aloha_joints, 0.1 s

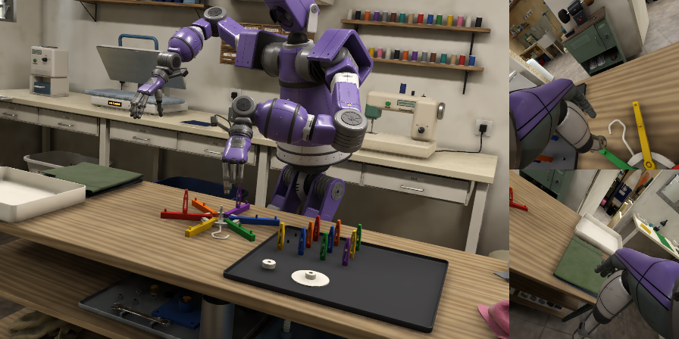R joints 21 116 -35 121 98 -17 3, 371 -389 222, 0 0 -100, 95 30 0, 96, tips 15 -12 123, 21 106 124, 4 106 125, -13 107 122. L joints 55 46 -52 109 21 -100 91, 486 267 126, 2 0 -100, -67 -74 -2, 21, tips 15 -21 125, 15 -72 125, 6 -43 74, -10 -40 66. Torso joints 507. Base. Camera 1321 1367 489, -63 -75 -22, -78 62 9
[0.964, 0.808, -0.912, 1.910, 0.360, -1.749, 1.593, 0.22, 0.015, -0.021, 0.125, 0.015, -0.072, 0.125, 0.006, -0.043, 0.074, -0.010, -0.040, 0.066, 0.368, 2.018, -0.612, 2.114, 1.719, -0.297, 0.046, 1.00, 0.015, -0.012, 0.123, 0.021, 0.106, 0.124, 0.004, 0.106, 0.125, -0.013, 0.107, 0.122, 0.507, 0.000, 0.000, 0.000]

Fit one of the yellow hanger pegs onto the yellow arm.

[0.876, 1.008, -0.848, 1.967, 0.440, -1.555, 1.491, 0.22, 0.015, -0.022, 0.125, 0.015, -0.071, 0.125, 0.006, -0.043, 0.074, -0.010, -0.040, 0.066, 0.366, 2.019, -0.611, 2.114, 1.717, -0.298, 0.048, 1.00, 0.015, -0.012, 0.123, 0.021, 0.106, 0.124, 0.004, 0.106, 0.125, -0.013, 0.107, 0.122, 0.507, 0.000, 0.000, 0.000]
